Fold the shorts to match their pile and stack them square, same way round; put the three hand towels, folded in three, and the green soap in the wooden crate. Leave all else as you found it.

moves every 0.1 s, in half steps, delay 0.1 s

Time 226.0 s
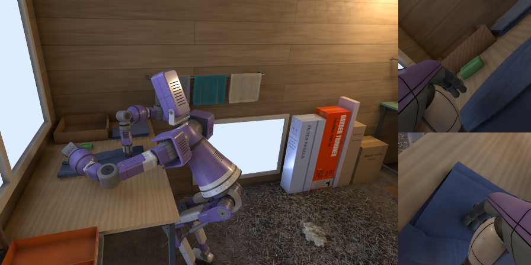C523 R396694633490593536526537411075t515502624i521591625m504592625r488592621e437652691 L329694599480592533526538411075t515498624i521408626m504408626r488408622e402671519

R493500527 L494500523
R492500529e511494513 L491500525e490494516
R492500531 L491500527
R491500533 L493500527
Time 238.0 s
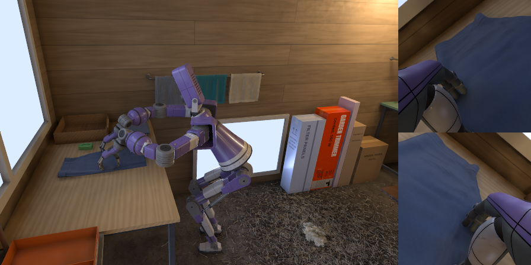C523 R366699633500600500404500473066t515506624i521587625m504587625r488586621e435652700 L378699589499600500596501528068t515495625i521412626m504412626r488413621e463659551

Rt500505500i500495500m500495500r500495500 Lt500496500i500504500m500505500r500505500
Rt500505500i500495500m500495500r500495500 Lt500496500i500504500m500505500r500505500
Ri500495500m500495500r500495500 Lt500496500i500504500m500505500r500505500
Rt500505500i500495500m500495500r500495500 Lt500496500i500504500m500505500r500505500
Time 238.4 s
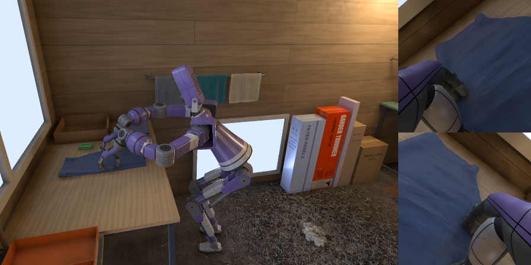C523 R366699633500600500404500473058t515509624i521582625m504583625r488581621e435652700 L378699589499600500596501528061t515492625i521416626m504416625r488418621e463659551

Ri500495500m500495500r500495500 Lt500496500i500505500m500505500r500505500
Rt500505500i500495500m500495500r500495500 Lt500496500m500505500r500505500
Ri500495500m500495500r500495500 Lt500496500i500505500m500505500r500505500
Rt500505500i500495500m500495500r500495500 Lt500495500i500505500m500505500r500505500
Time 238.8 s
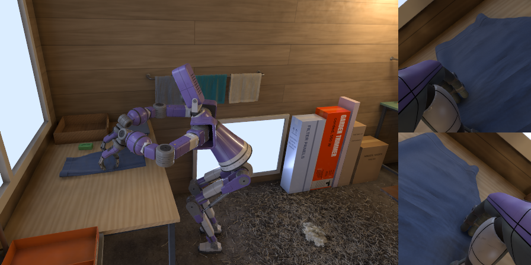C523 R366699633500600500404500473050t515513624i521577625m504578625r488575621e435652700 L378699589499600500596501528054t515489625i521420626m504421626r488424622e463659551

Rt500505500i500495500m500495500r500495500 Li500505500m500505500r499505500
Rt500505500i500495500m500495500r500496500 Lt500495500i500506500m500505500r499505500
Rt500505500i500495500m500495500r500496500 Lt500495500i500506500m500506500r500505500
Rt500506500i500494500m500495500r500496500 Lt500495500i500506500m500506500r500505500
